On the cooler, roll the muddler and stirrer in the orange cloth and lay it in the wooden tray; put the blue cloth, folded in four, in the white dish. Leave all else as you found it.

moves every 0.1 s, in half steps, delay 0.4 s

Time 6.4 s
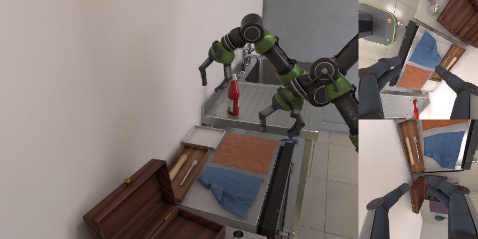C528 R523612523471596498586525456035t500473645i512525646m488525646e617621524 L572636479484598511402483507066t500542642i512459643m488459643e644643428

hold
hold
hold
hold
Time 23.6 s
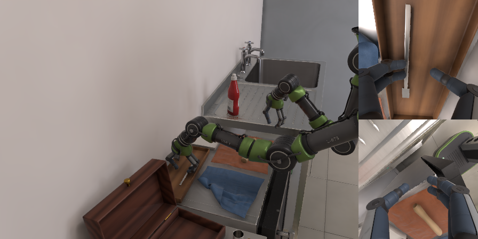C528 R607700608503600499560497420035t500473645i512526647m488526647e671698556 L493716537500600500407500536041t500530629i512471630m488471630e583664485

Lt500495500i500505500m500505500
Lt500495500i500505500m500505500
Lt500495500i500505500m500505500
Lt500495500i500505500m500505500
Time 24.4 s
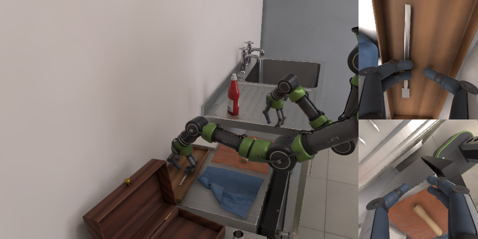C528 R607700608503600499560497420035t500473645i512526647m488526647e671698556 L493716537500600500407500536018t500518629i512483630m488483631e583664485

Lt500495500i500505500m500505500
Lt500495500i500505500m500505500
Lt500496500i500505500m500505500
L502500499t500498499i500501499m500502499
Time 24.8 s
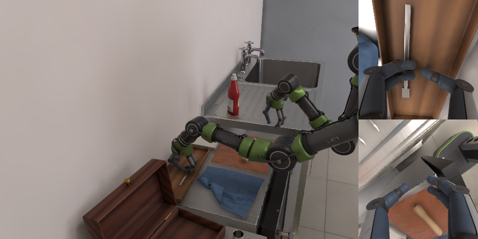C528 R607700608503600499560497420035t500473645i512526647m488526647e671698556 L493716537500600500407500536006t500512629i512488631m488488631e583664485

L502502499t500495497i500504498m500504498
L502504499t500491494i500507496m500507496
L502504499t500491494m500507496
Lt500494496m500505497
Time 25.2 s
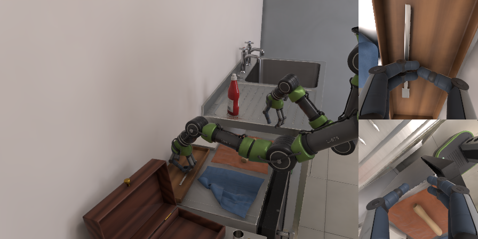C528 R607700608503600499560497420035t500473645i512526647m488526647e671698556 L493716537500600500407500536000t500506629i512494631m488494631e583664485

Lt500499500i500502500m500502500
Lt500501502i500500501m500500501
hold
hold
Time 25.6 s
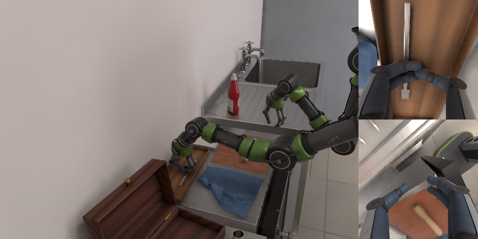C528 R607700608503600499560497420035t500473645i512526647m488526647e671698556 L493716537500600500407500536000t500503627i512496629m488496629e583664485

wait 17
L503496497
hold
L503492497
L502486499
L502478499
L502468499
L502458499
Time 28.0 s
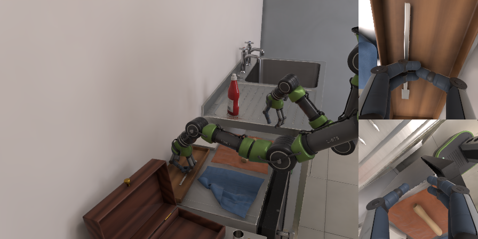C528 R607700608503600499560497420035t500473645i512526647m488526647e671698556 L493716537500600500407500536000t500504629i512496630m488496630e583664485

L500448497
L502442496
L502444496
L503452497
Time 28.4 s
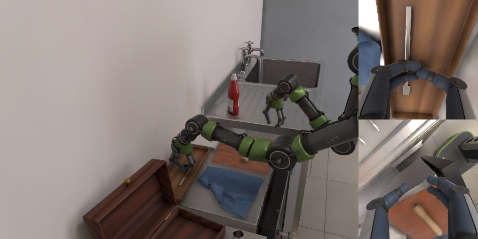C528 R607700608503600499560497420035t500473645i512526647m488526647e671698556 L493713537500600500407500536000t500504629i512496630m488496630e583664485

L502464499
L502478499
hold
L502494499
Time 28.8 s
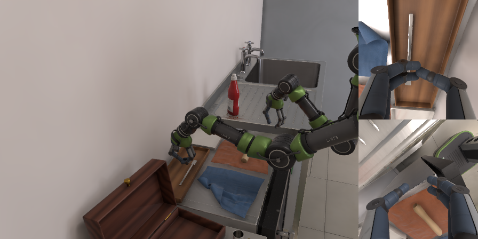C528 R607700608503600499560497420035t500473645i512526647m488526647e671698556 L493704537500600500407500536000t500504629i512496630m488496630e582663486

hold
hold
hold
hold
